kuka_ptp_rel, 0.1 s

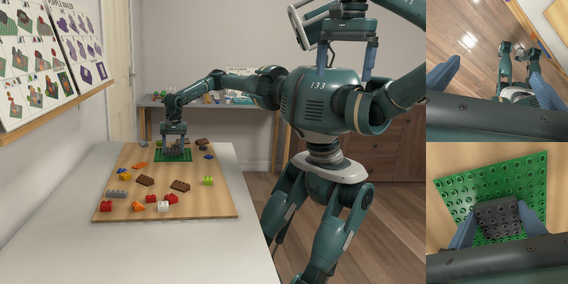R joints 104 91 -117 109 -95 78 -41, 349 -465 844, 1 -1 -100, 86 -51 1, 62. L joints 156 52 -112 99 134 -115 49, 324 274 1236, 0 0 -100, 0 -100 0, 110. Torso joints 346. Base. Camera 1059 747 1310, -58 -76 -29, -80 60 3

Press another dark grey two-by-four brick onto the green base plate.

R: PTP_REL {A1 0.69, A2 1.16, A3 1.09, A4 0.86, A5 0.29, A6 1.07, A7 -0.37}
R: GRIP(49.4)
L: PTP_REL {A1 0.13, A2 0.23, A3 0.02, A4 0.19, A5 0.01, A6 -0.05, A7 0.05}
